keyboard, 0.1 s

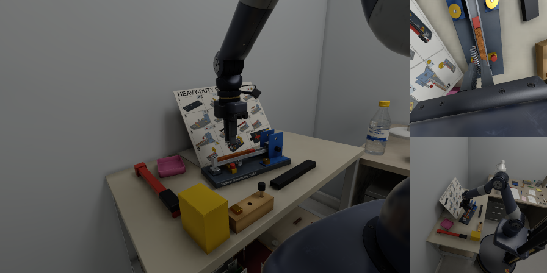R 65 203 569, -1 100 0, 48 1 -88, 11. Camera 318, -2 31 95, 100 8 0

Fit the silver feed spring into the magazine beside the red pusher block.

> d24 f1 w8 e1 x2
